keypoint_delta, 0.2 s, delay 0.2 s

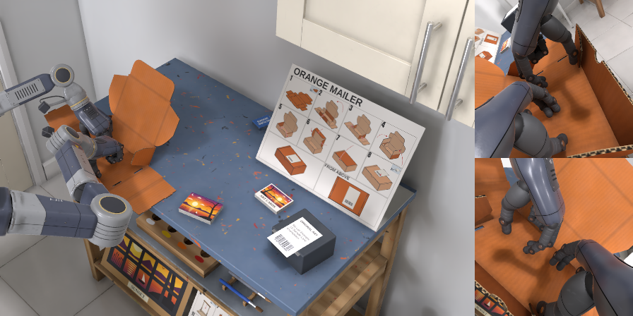R -371 1229 1304, 6 99 9, 55 -11 83, 59, tips 15 10 124, 23 84 125, 6 84 126, -10 41 66, -22 39 59. L -415 1242 1394, 1 100 0, -81 1 58, 35, tips 16 -24 124, 24 -74 125, 6 -73 125, -10 -40 65, -21 -39 59. Base. Camera 2039, 0 68 74, 100 0 0

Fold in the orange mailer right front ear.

R500501500497500497502499505t501495500i500499500m500500500r500500500l500500500 L499510500492499505500501500t500503501i500500500m500500500r500500500l500500500 B500500500
